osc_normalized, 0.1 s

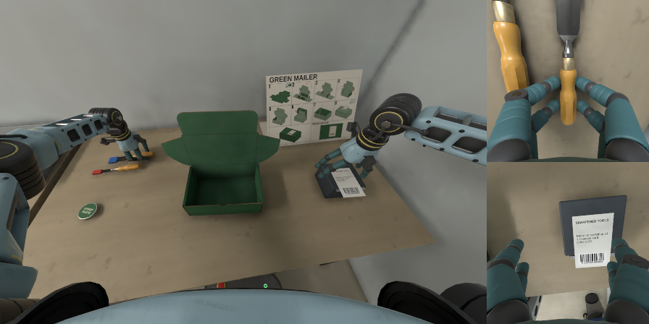R 425 -312 142, 7 0 -100, 0 -100 0, 112, tips 19 -66 131, 19 66 131, -19 66 131, -19 -66 131. L 596 449 18, 13 2 -99, 98 17 14, 18, tips 19 17 131, 19 -17 131, -19 -18 131, -19 19 131. Base. Head 0 52. Camera 128 -1 565, 61 0 -79, 0 -100 0

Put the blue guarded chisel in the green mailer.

[0.000, 0.000, 0.000, 0.000, 0.000, 0.000, -1.00, 0.000, 0.000, 0.000, 0.000, 0.000, 0.000, 0.000, 0.000, 0.000, 0.000, 0.000, 0.000, 0.000, 0.000, 0.000, 0.000, 0.000, 0.000, 0.97, 0.000, 0.017, 0.000, 0.000, 0.009, 0.001, 0.000, 0.000, 0.000, 0.000, 0.000, 0.000, 0.000, 0.000, 0.000, 0.000, 0.000]
